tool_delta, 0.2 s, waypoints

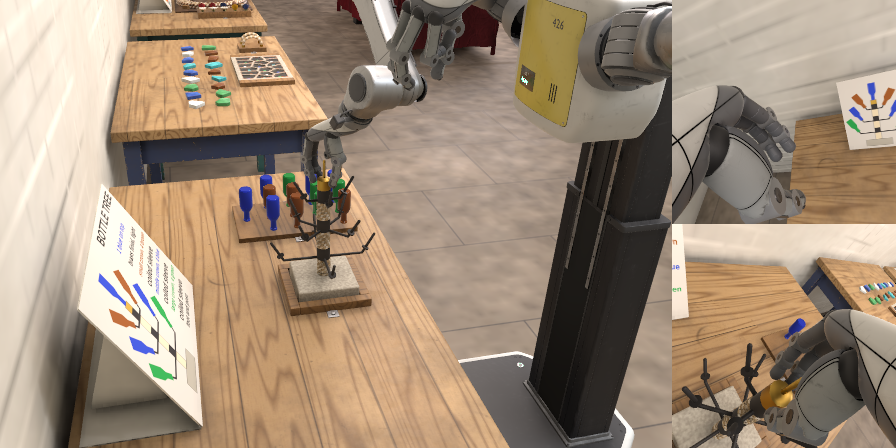R -15 550 1191, 0 100 -1, -70 1 71, 27, tips 15 29 134, 28 73 135, 6 71 135, -11 47 61. L 112 232 831, -11 99 14, 79 0 62, 39, tips 14 -23 134, 26 -78 136, 7 -78 136, -11 -43 71. Base. Camera 1577, 1 48 88, 100 -1 0

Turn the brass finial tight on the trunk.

R500500473500500499518t498491500i499508500m501513500r500497507 L500500500500500500500t500500500r500499500 B500500500
